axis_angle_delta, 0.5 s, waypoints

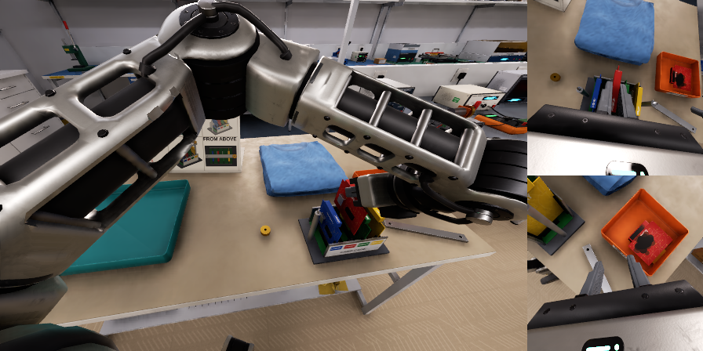R 552 -321 106, 25 46 -85, 96 -22 17, 42. L 426 -94 177, 61 27 -74, 40 -92 0, 11. Base. Head 16 40. Camera 122 23 442, 74 20 -64, 27 -96 0

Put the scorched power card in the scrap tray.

right position: -4.0 -2.1 -1.5; rotation: 0.32 0.50 0.80 18.0
left position: 0.0 0.0 -2.8; rotation: -0.82 0.14 -0.56 0.1; gripper: 0.0
base: 0.0 0.0 0.0
head: -0.1 0.0
